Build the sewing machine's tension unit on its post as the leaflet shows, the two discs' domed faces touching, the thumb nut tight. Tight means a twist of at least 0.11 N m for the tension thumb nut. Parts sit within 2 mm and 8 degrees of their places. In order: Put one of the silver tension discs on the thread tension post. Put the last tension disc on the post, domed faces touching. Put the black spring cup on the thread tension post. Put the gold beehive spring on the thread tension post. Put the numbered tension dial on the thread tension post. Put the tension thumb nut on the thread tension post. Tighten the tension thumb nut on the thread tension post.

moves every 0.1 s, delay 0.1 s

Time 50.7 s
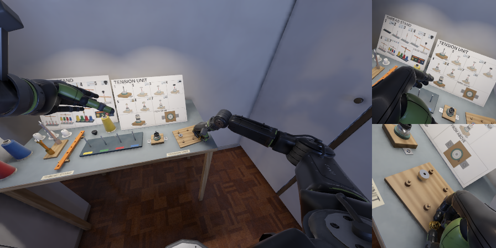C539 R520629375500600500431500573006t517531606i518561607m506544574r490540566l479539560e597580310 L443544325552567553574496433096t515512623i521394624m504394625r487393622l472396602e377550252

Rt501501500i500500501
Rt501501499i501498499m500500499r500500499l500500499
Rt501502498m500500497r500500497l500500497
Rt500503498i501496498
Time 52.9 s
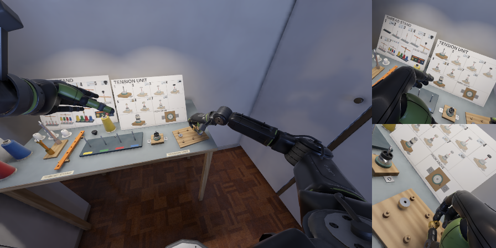C539 R508615384478595523434468568005t518532606i518561608m507544567r490541560l479541554e595582310 L443544325552567553574496433096t515512623i521394624m504394625r487393622l472396602e377550252

R467485505514500513500
R464485503513500513500t499502499i501495497r500501499e483519502
R458485502508500508500
R453485501501501501500
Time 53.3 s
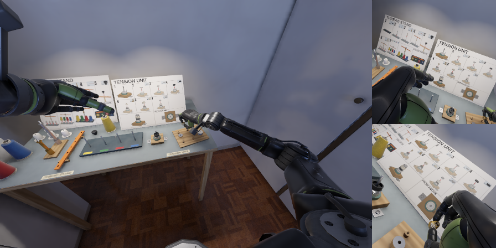C539 R491608386463585538441447561005t517532607i518560608m507544567r490542559l479540554e587590312 L443544325552567553574496433096t515512623i521394624m504394625r487393622l472396602e377550252

R454486500494501494500
R458489497489500489500
R461490494487500487500
R463493491487500487500
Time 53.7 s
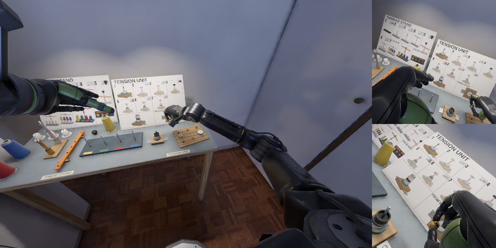C539 R473604385476594525436465568005t517532607i518560608m507544567r490542559l479540554e567585322 L443544325552567553574496433096t515512623i521394624m504394625r487393622l472396602e378550252

R465496487487500487500
R469500483487500487500
R478506479488500488500
R489511478489500490500i501496498
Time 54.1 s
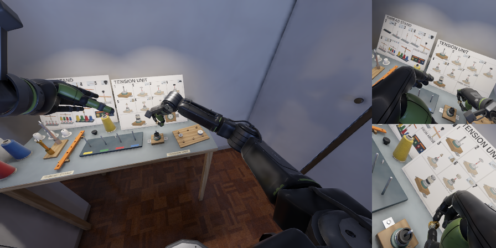C539 R461605377494600506431491572005t517532607i518560608m507544567r490542559l479540554e549578326 L443544325552567553574496433096t515512623i521394624m504394625r487393622l472396602e378550252

R497513485493500494500
R500512494r500500501e496500500
R501508498500500499500m500500501l500500501
hold
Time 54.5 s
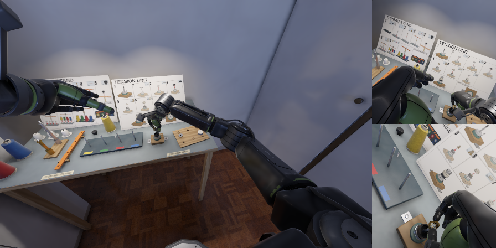C539 R459611373500600500431500573005t517532607i518560608m507544567r490542560l479540554e546577326 L443544325552567553574496433096t515512623i521394624m504394625r487393622l472396602e378550252

hold
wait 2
R502499500
hold
R502499499
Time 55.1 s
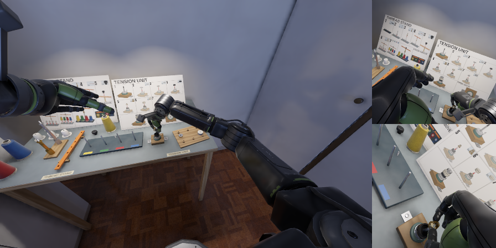C539 R460611373501600500431500573005t517532607i518560608m507544568r490542560l478541555e546578326 L443544325552567553574496433096t515512623i521394624m504394625r487393622l472396602e378550252

hold
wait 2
R502499500
R502501502
R502503502
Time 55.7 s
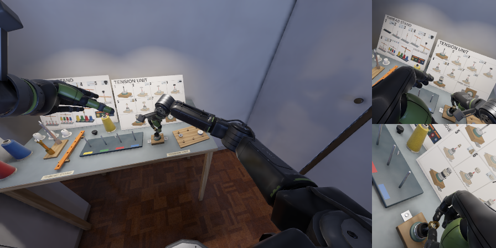C539 R460611374501600500431500573005t517532607i518560608m507544568r490542560l478541555e546578326 L443544325552567553574496433096t515512623i521394624m504394625r487393622l472396602e378550252

R501504500
R501504500
R501504499
R501505499
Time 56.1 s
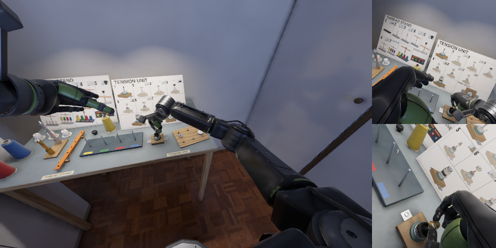C539 R460613374500600501431500573005t517532607i518560608m507544568r490542560l478541555e546579326 L443544325552567553574496433096t515512623i521394624m504394625r487393622l472396602e378550252

R501506500
R501504500
R501504500
R501505500
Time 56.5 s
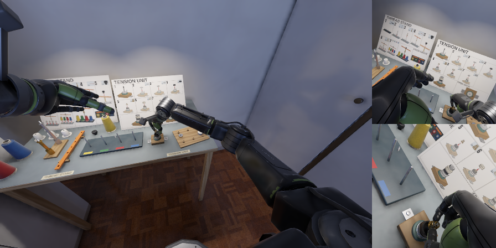C539 R460615374501600501431500573005t517532607i518560607m507544568r490542560l478541555e546580325 L443544325552567553574496433096t515512623i521394624m504394625r487393622l472396602e378550252

R501505499
R501504499
R501504500
hold
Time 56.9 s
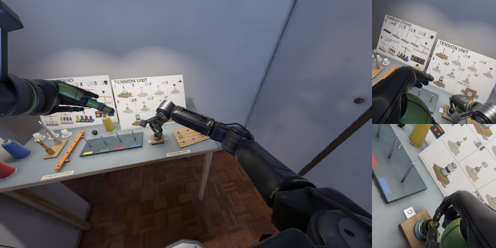C539 R460618374501600500431500573005t517532607i519559607m507544568r490542560l478541555e546581325 L443544325552567553574496433096t515512623i521394624m504394625r487393622l472396602e378550252

R501500499
hold
hold
Rt500501499i500498499
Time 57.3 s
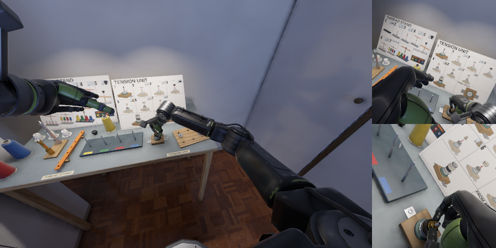C539 R460618374501600501431500573005t517532607i519560607m507544568r490542560l478541555e546581325 L443544325552567553574496433096t515512623i521394624m504394625r487393622l472396602e378550252

Rt500501500i500499500
Rt500499500i500501500
Rt500496500i500503500
Rt500494500i500505500
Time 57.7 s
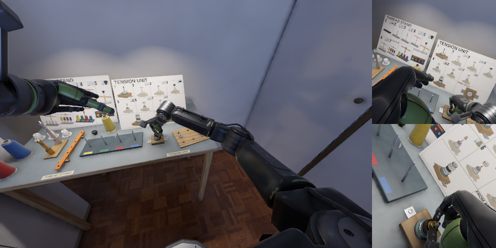C539 R460618374501600501431500573007t518530607i518561608m507544568r490542560l478541555e546581325 L443544325552567553574496433096t515512623i521394624m504394625r487393622l472396602e378550252

Rt498489499i498515500m500500503r500500502l500500502
R501499499t499491500i498513500m500500505r500498503l501498503
Rt499493500m500500505r500499504
Rr500499503l501499503
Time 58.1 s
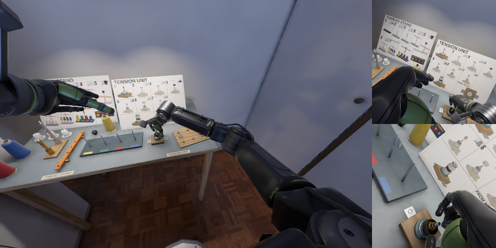C539 R460618374501600500431500573025t516519607i516575608m507543572r490540563l479539557e546581325 L443544325552567553574496433096t515512623i521394624m504394625r487393622l472396602e378550252

Rm500500502r500500502
R501498499r500500502
R501492499
R501485500
R503476500501500501500
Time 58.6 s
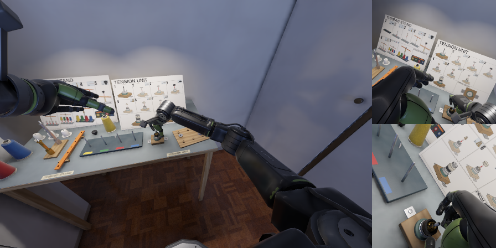C539 R460616374500600500431500573027t516518607i516576608m507543574r490540566l479539559e546580325 L443544325552567553574496433096t515512623i521394624m504394625r487393622l472396602e378550252

R508471500503499503500
R525475503506497507500
R542482506509495510500
R552491508510493512500
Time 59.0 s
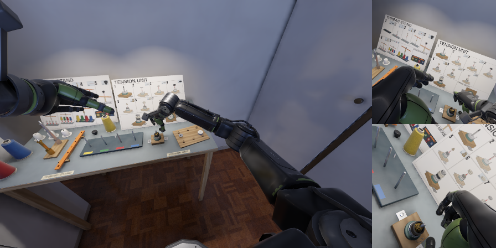C539 R467606376493600507429490570027t516518607i516576608m507543574r490540566l479539559e560580325 L443544325552567553574496433096t515512623i521394624m504394625r487393622l472396602e378550252

R553498508510492512500e563510483
R553503509508491510500
R552505509505490507500
R550508510499491500500
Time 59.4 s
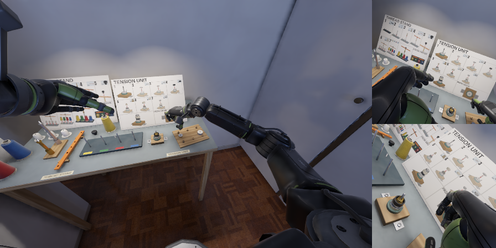C539 R489605380476595519424470558027t516518607i516576608m507543574r490540566l479539559e584583317 L443544325552567553574496433096t515512623i521394624m504394625r487393622l472396602e377550252

R549510511494491493500
R547511511492491488500
R544515510491492486500
R537520508492494487500
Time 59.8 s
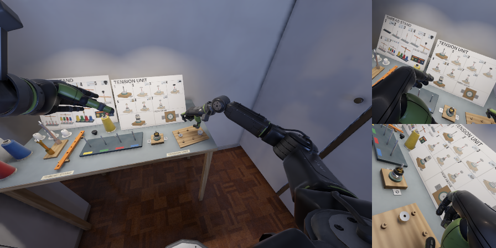C539 R510610385485599509415483550027t516518607i516576608m507543574r490540566l479539559e589579316 L443544325552567553574496433096t515512623i521394624m504394625r487393622l472396602e377550252

R529523506494495489500
R517520503496497492500
R506515500498499496500
hold
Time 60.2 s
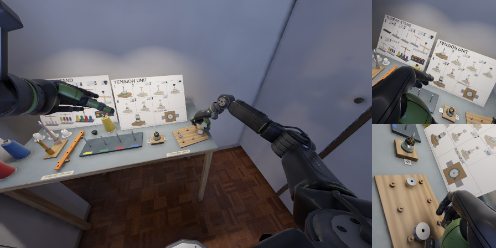C539 R521620387499600500411499545027t516518607i516576608m507543574r490540566l479539559e587579317 L443544325552567553574496433096t515512623i521394624m504394625r487393622l472396602e377550252

R499502498500500499500
hold
R500499499
hold
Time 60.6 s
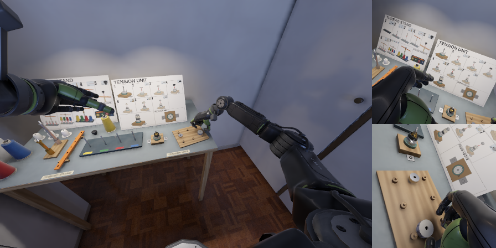C539 R521621387500600499411500545027t516518607i516576608m507543574r490540566l479539559e587579317 L443544325552567553574496433096t515512623i521394624m504394625r487393622l472396602e377550252

R500500499500498500500
R500501498500495500500
R499504497501492500500
R499506497501489500500
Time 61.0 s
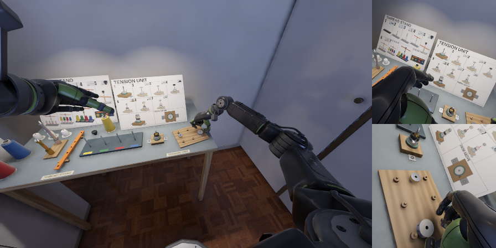C539 R521622387500600500409500540027t516518607i516576608m507543574r490540566l479539559e586580317 L443544325552567553574496433096t515512623i521394624m504394625r487393622l472396602e377550252

R499508497500490500500
R499508498500493500500
R499508498
R500508499
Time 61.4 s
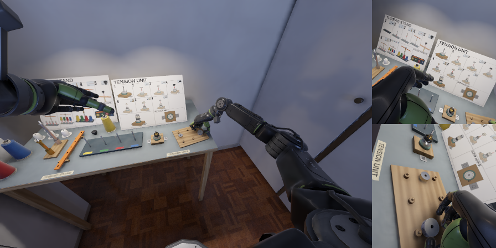C539 R521626386500600500404500529027t516518607i516576608m507543574r490540566l479539559e584581318 L443544325552567553574496433096t515512623i521394624m504394625r487393622l472396602e377550252

R501505499
hold
hold
hold
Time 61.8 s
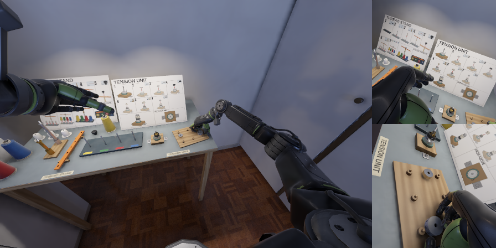C539 R521628386500600500404500529027t516518607i516575607m507543574r490540566l479539559e583582318 L443544325552567553574496433096t515512623i521394624m504394625r487393622l472396602e377550252

R499499499
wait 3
Rt501505500i501495500
hold
Ri500495500
Ri500495500
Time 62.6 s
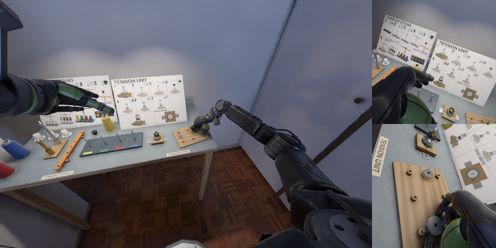C539 R521628386500600500404500529020t517522607i517570607m507543574r490540566l479539559e583582318 L443544325552567553574496433096t515512623i521394624m504394625r487393622l472396602e377550252

Rt500501500i500495500
Rt499496500i500495500
Rt500500499i500499500
Rt500503499i500499499m500500498r500500498l500500499
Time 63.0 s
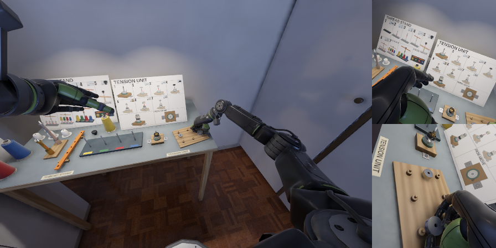C539 R521628386500600500404500529019t517521607i517566608m507543574r490540566l479539559e583582318 L443544325552567553574496433096t515512623i521394624m504394625r487393622l472396602e377550252

Rt500505499i500498499m500500497r500500497l500500497
Rt500504499i501496498m500500497
Rm500500497r500500497l501501497
Rt500503499i501495498m500500497r500500497
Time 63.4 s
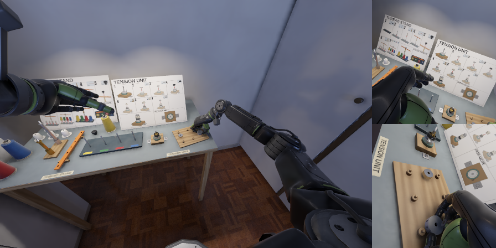C539 R521628386500600500404500529016t517525606i518566607m507544571r490540563l479539556e583582318 L443544325552567553574496433096t515512623i521394624m504394625r487393622l472396602e377550252

Ri500496499m500500497l501501498
Rm500500497r500500497l500500498
hold
Rm500500497r500501498l500501498
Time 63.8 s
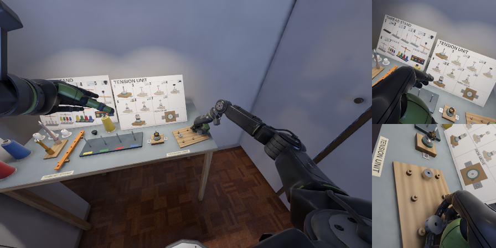C539 R521628386500600500404500529015t517525606i517567608m507544567r490540559l479540554e583582318 L443544325552567553574496433096t515512623i521394624m504394625r487393622l472396602e377550252

hold
R499496499
R499492499m500501499r499501499
R499489500
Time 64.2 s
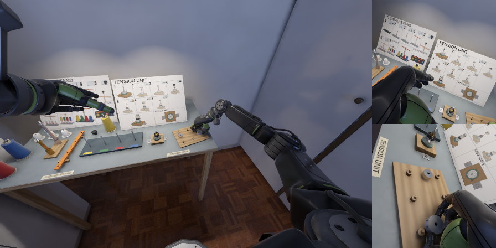C539 R520627386500600500404500529015t517525606i517567608m507544565r490541558l479541552e583582318 L443544325552567553574496433096t515512623i521394624m504394625r487393622l472396602e377550252

R499488502501501501500
R497486506502501505500
R493484511503502509500
R486483513504504513500e497500501
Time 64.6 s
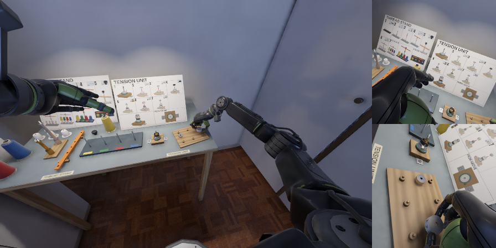C539 R519621389493600503405493530016t517525606i517567608m507545564r490542558l479541552e583581318 L443544325552567553574496433096t515512623i521394624m504394625r487393622l472396602e377550252

R479481512505505515500
R476481509506506516500
R472483504507506516500
R471485501507507516500
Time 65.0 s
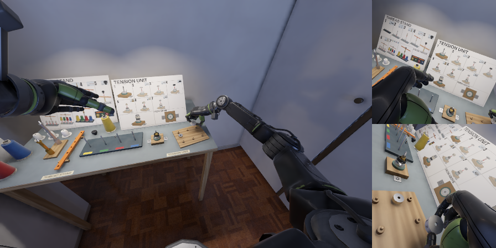C539 R507614394471595512412468536016t517525606i517567608m507545564r490542558l479541552e582584317 L443544325552567553574496433096t515512623i521394624m504394625r487393622l472396602e377550252

R470486498507508516500
R468487496508509514500
R464488494508510513500
R460488492504510507500
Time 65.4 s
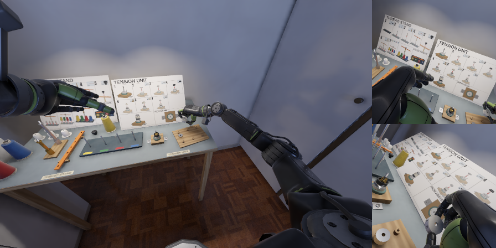C539 R493608394454585527427447542016t517525606i517567608m507545564r490542558l479541552e582590315 L443544325552567553574496433096t515512623i521394624m504394625r487393622l472396602e377550252

R459488490498509497500
R461487490494509491500
R464490490491509488500
R466492489490509487500
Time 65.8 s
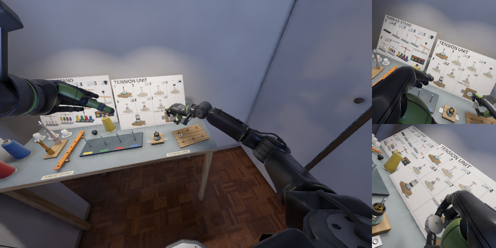C539 R476604389466591526428458555016t517525606i517567608m507545564r490542558l479541552e571586321 L443544325552567553574496433096t515512623i521394624m504394625r487393622l472396602e378550252

R468493487490508487500
R470495483489507487500e459480513
R472499479489507487500
R477504477489506487500
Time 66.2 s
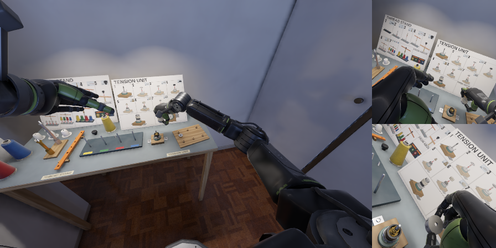C539 R463603382487598513429482568016t517525606i517567608m507545564r490542558l479541552e554579326 L443544325552567553574496433096t515512623i521394624m504394625r487393622l472396602e378550252

R486509476489504488500
R494511480491503492500
R499513489495502496500
R501511496
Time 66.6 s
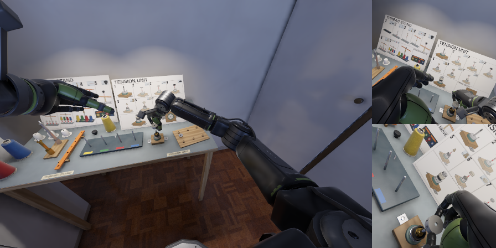C539 R460608374500600500432500573016t517525606i517567608m507545564r490542558l479541552e546577326 L443544325552567553574496433096t515512623i521394624m504394625r487393622l472396602e378550252

hold
hold
R501499500
hold
hold
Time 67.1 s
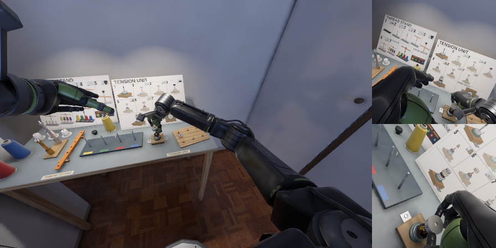C539 R460610374500600500432500573016t517525606i517567608m507545564r490542558l479541552e546578326 L443544325552567553574496433096t515512623i521394624m504394625r487393622l472396602e378550252

R502501499
R503503499
R502504499
R502504500
